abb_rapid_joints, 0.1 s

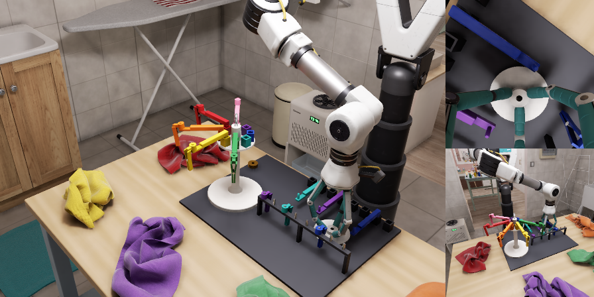R joints 82 5 -115 90 81 -65 89, 507 110 24, 0 0 -100, 100 0 0, 21, tips 0 -18 198, 15 9 198, -14 8 198. Torso joints 488. Base. Camera 1308 514 803, -61 -58 -54, -69 72 0
MoveAbsJ [82.0,5.1,-114.6,90.4,80.7,-65.3,89.3], vmax, fine, tool0;
g_MoveTo 21.5;
Set_thumb [0.0,-18.3,198.4];
Set_index [14.8,8.8,198.3];
Set_middle [-13.8,7.8,198.4];
Set_torso [488.3];
Set_base [0.0,0.0,0.0];

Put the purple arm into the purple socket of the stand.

MoveAbsJ [81.8,4.9,-114.9,90.3,80.2,-65.2,89.6], vmax, fine, tool0;
g_MoveTo 6.9;
Set_thumb [0.0,-9.4,196.3];
Set_index [3.0,1.9,194.3];
Set_middle [-2.5,0.4,194.4];
Set_base [-0.2,0.1,0.0];
